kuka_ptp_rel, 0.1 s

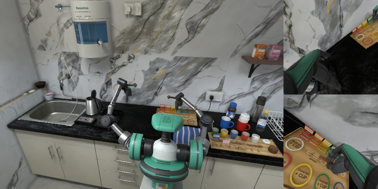R joints 129 20 -88 65 76 -80 46, 718 -72 108, -1 0 -100, 100 -1 -1, 7, tips 15 36 124, 24 58 125, 6 59 125, -10 42 57, -22 42 52. L joints 144 62 -62 85 86 -115 22, 491 365 307, 0 0 -100, -100 0 0, 96, tips 15 12 123, 21 -106 124, 4 -106 125, -13 -107 122, -28 -104 102. Torso joints 88. Base. Camera -796 -23 1010, 88 18 -45, 20 -98 -1

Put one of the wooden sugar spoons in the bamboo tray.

R: PTP_REL {A1 -1.21, A2 -2.07, A3 -0.22, A4 -2.19, A5 -0.80, A6 1.12, A7 0.15}
R: GRIP(0.0)
L: PTP_REL {A1 0.03, A2 -0.03, A3 0.01, A4 0.03, A5 0.01, A6 -0.03, A7 0.05}
